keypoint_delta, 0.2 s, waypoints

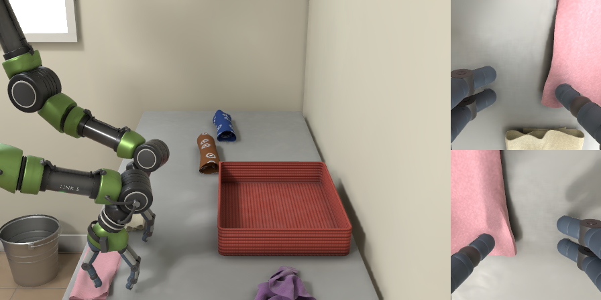R -253 756 1087, 5 100 -1, 100 -5 -2, 56, tips 0 -37 145, 12 36 146, -12 36 147. L -244 759 1301, 4 100 0, -100 4 1, 53, tips 0 36 145, 12 -34 146, -12 -34 147. Base. Camera 1587, 0 37 93, 100 0 0

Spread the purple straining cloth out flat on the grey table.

R492471506511504492524490486t500496500i500504500m500504500 L494487502507503500515496500t500500500i500500500m500500500 B500500500
